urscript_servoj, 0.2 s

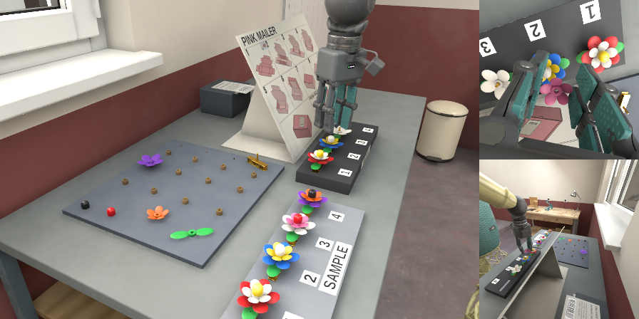R joints 152 44 30 135 -64 -58 -66, 511 -215 109, 1 1 -100, 79 61 1, 34. Torso joints 525. Base. Camera 594 529 404, 13 -87 -48, -99 -16 1
servoj([2.6465, 0.7648, 0.5281, 2.3642, -1.1196, -1.0068, -1.1517])
rq_move(177)
set_torso([0.525])
set_base([0.000, 0.000, 0.0000])

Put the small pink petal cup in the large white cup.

servoj([2.7336, 0.8643, 0.4333, 2.4210, -1.1634, -1.0544, -1.1708])
rq_move(180)
set_base([0.000, 0.000, 0.0001])
